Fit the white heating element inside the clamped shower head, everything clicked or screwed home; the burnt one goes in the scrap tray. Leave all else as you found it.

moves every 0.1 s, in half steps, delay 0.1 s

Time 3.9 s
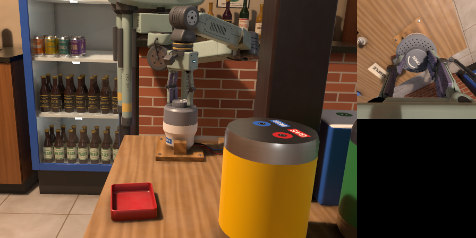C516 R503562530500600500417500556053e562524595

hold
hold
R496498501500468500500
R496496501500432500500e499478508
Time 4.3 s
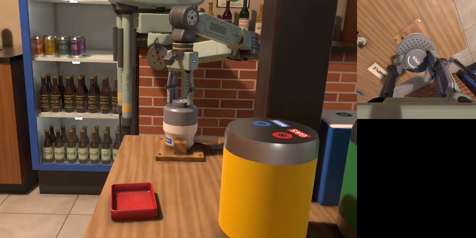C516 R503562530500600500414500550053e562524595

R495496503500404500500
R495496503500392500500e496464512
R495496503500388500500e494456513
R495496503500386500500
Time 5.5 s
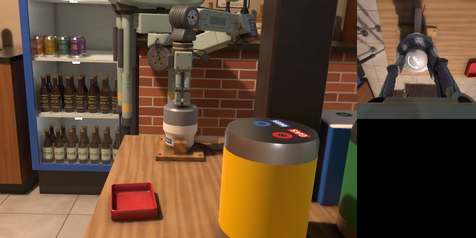C516 R504562531500600500526500403053e560509600

R494496501500388502500
R494496499500386502500e500504498
R494496499500388500500
R496496499500386500500e500502498
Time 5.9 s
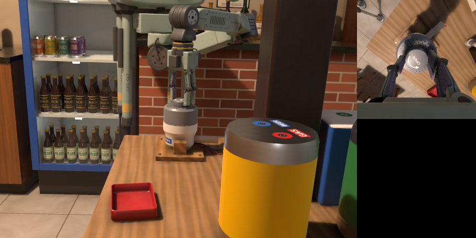C516 R503562531500600500588500452053e560509600

R496496499498388500500e500500500
R496496499498388500500e500504498
R496496499498386500500e500500500
R496496499500388500500e500502498
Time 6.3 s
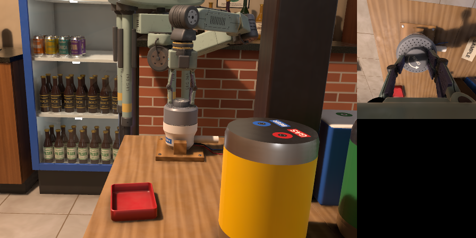C516 R503561531500600500592500540053e560510600

R496496499500386500500e498498498
R496496499500388500500
R496496499500388500500e498496500
R498496500500388500500e500500500
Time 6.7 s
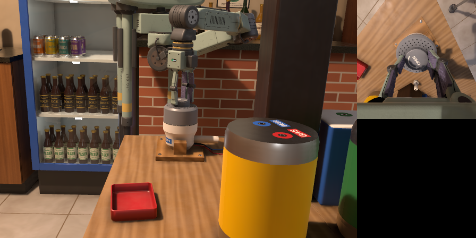C516 R503561530500600500535500594053e560509600

R498496502500386500500e500504498
R498496502500388500500
R498496502500404500500
R498496502500424500500
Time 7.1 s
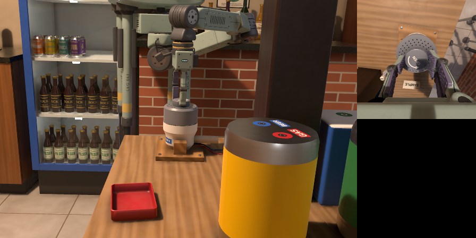C516 R503561530500600500469500595053e559507601

R498496502500454500500
R496496501500482500500
hold
hold
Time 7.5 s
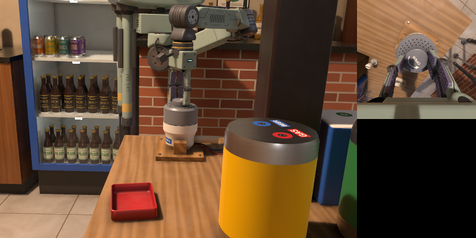C516 R503561530500600500450500587053e559505602

R498496502500500500514
hold
R498496502
hold
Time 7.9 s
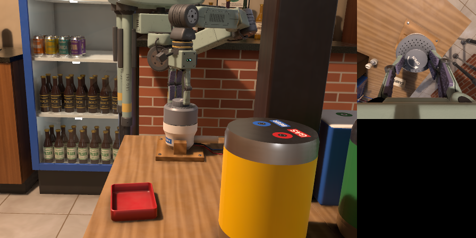C516 R503561531500600500450500587067e559505602

hold
hold
R500500500500518500500
R500500500500548500500
R500500500500578500500e508528489
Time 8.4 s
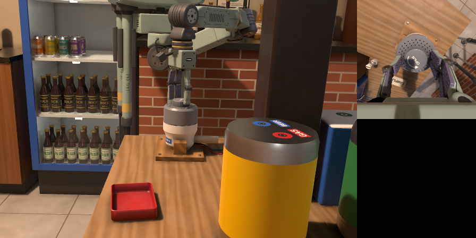C516 R503561531500600500458500591067e559507601

R500500500500598500500
R500500500500606500500e508536487
R500502500500610500500
R500502500500612500500
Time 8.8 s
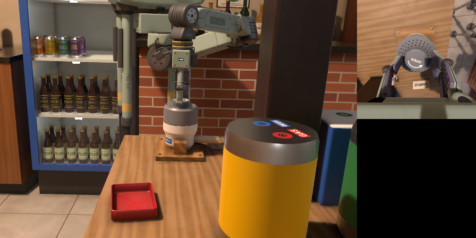C516 R503561531500600500529500596067e561515598

R500500500500610500500e504530488
R500500500500610500500e500498500
R500500500500612498500e500498500
R500500500500610500500e498494500
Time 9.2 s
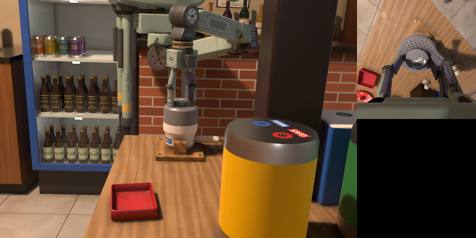C516 R503561531500600500589500546067e562518597

R498500500500612500500e500500500
R500500500498610500500e500506498
R500500500500610500500e500496502
R500500500500610500500e500500500
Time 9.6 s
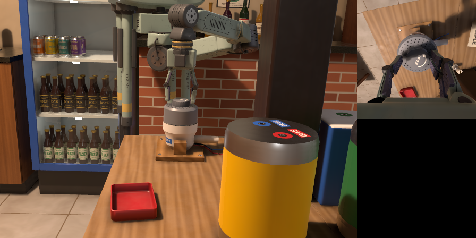C516 R503561531500600500594500466067e562518597

R500500500500608500500e500496502
R500502500500610500500e500500500
R502500500500612500500e500498500
R500500500498612500500e500496502
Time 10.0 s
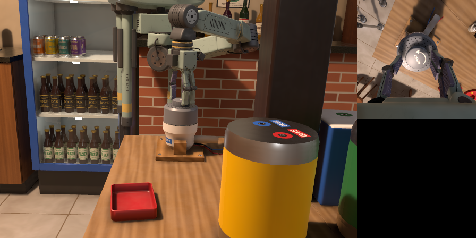C516 R503561531500600500541500409067e562518597

R500500500498608500500
R500500500500610500500e500500500
R500500500500612500500e498496500
R500500500500612500500e500496502
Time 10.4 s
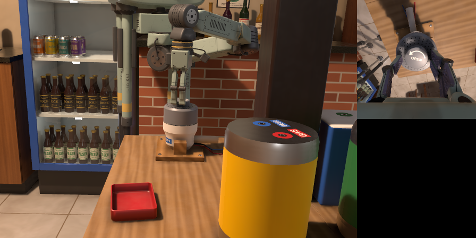C516 R503561530500600500463500407067e562518597

R500500500500612500500e500500500
R500500500500610500500e501508496
R500500500498610500500e500500500
R500500500498606500500e500496502
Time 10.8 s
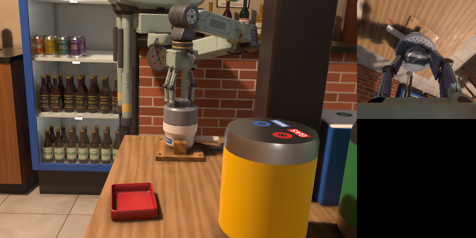C516 R503561531499600500407500463067e562519597

R500500500500594500500
R500500500500566500477e501514494
R500502500500532500500
hold
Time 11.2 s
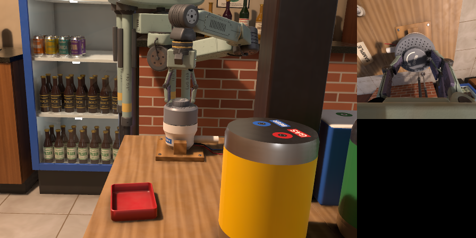C516 R503561530500600500402500520066e562520596

hold
R498500500500500500500
hold
hold
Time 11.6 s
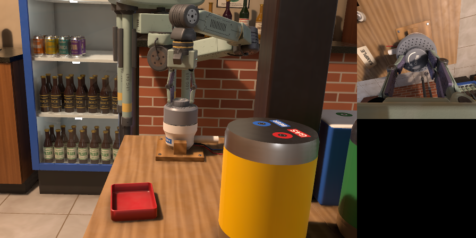C516 R503561530500600500402500521054e562520596

hold
hold
hold
R496498501500466500500
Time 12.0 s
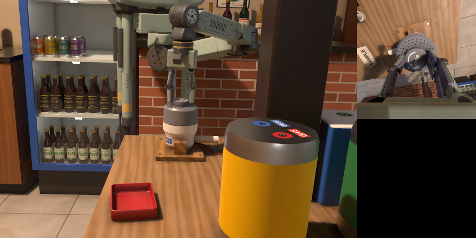C516 R503561530500600500402500521053e562520596

R496494501500432500500e497476508
R496494501500406500500e494464511
R496494501500392500500e492458513
R496494501500388500500e492458513
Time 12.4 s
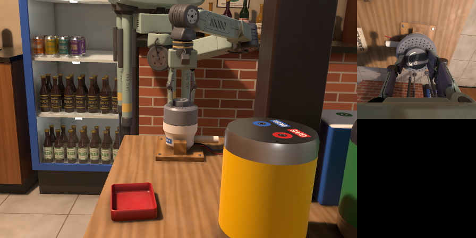C516 R503561530500600500404500471053e561514598

R496494501500386502500e490456515
R496494501500386502500e493474507
R496494501500388502500e496490501
R496494501500386502500e498500498
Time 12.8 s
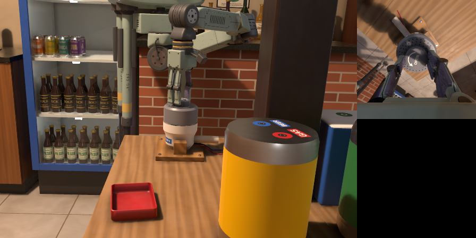C516 R503561530500600500456500410053e560509600

R496494501500388502500e498498500
R496494501500386502500e500502498
R496494501500384502500e500500500
R496494501500384500500e500504498
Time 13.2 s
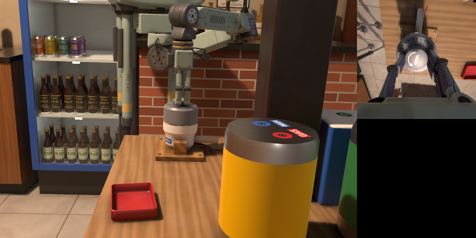C516 R503561530500600500535500406053e560509600

R496494501500388500500e500500500
R496494501500388500500
R496494501500388500500e500496502
R496494501500386500500e500500500
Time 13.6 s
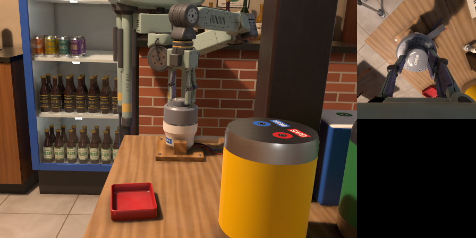C516 R503561530500600500596500471053e560509600

R496494501500386500500e500502498
R496494501500386500500e500498500
R496494501500386500500e500502498
R496494501500386500500e498496500
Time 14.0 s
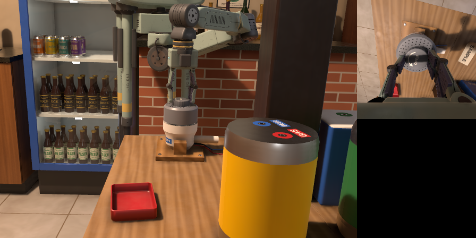C516 R503560530500600500592500540053e560509600

R496494501500386500500e500500500
R496494501500386500500e498496500
R496494501500386500500e500502498
R496494501500384500500
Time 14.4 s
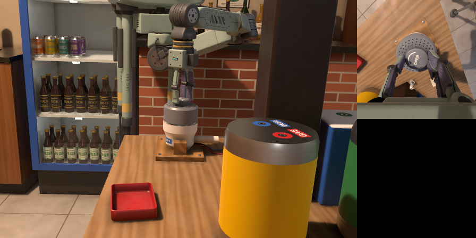C516 R503560530500600500534500594053e560509600

R496494501500388500500
R496494501500402500500e496490501
R496494501500422500500
R496494501500454500500
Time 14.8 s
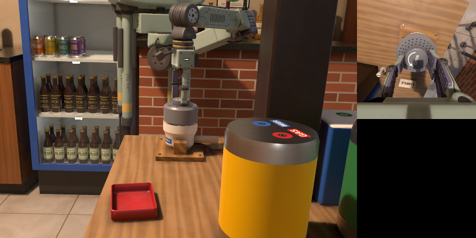C516 R503560530500600500462500592053e559507601

R496494501500480500500
hold
hold
R496494501500500500514
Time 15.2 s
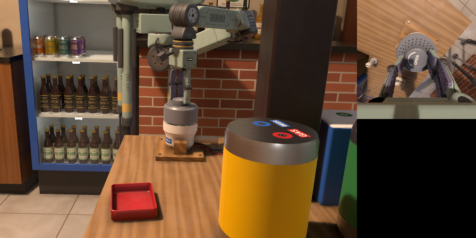C516 R503560530500600500449500586053e559506601

hold
hold
R500500500500498500500
R500500500500504500500
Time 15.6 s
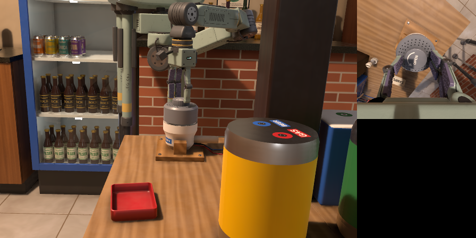C516 R503559531500600500449500586067e559506601

R500500500500528500500
R500502500500554500500
R500502500500576500500
R500500500500590500500
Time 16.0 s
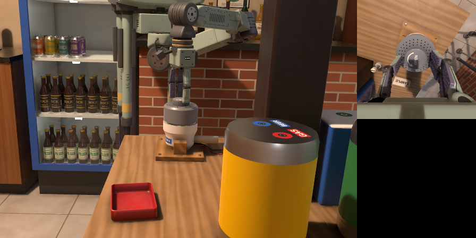C516 R503560531500600500474500596067e560511600

R500502500500596500500e506534487
R500502498500598500500
R500502500500598500500
R500500500500598500500e500504498
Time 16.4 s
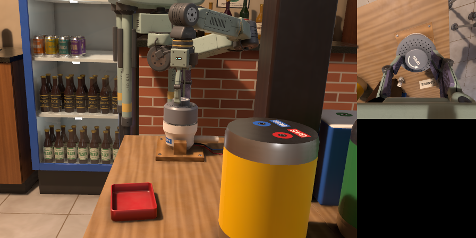C516 R503560531500600500542500591067e562519597

R500502500500584498500e499490504
R500500500500568498477
R498500500500542500500
R500500500
